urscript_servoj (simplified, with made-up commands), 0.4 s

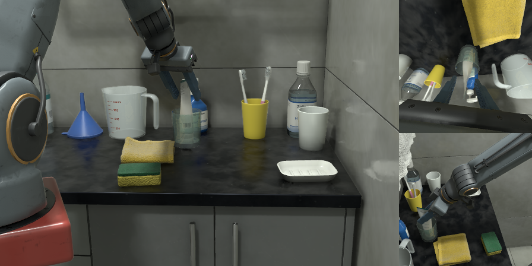R joints -55 36 94 -34 14 43, 512 634 143, 47 43 -77, -68 73 0, 55. Torso joints 702. Camera 59 -587 416, 36 89 -28, 93 -38 -2
servoj([-0.9607, 0.6244, 1.6355, -0.6014, 0.2417, 0.7509])
rq_move(145)
set_torso([0.702])

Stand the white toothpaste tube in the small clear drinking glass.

servoj([-0.9719, 0.5023, 1.7277, -0.5615, 0.2711, 0.7171])
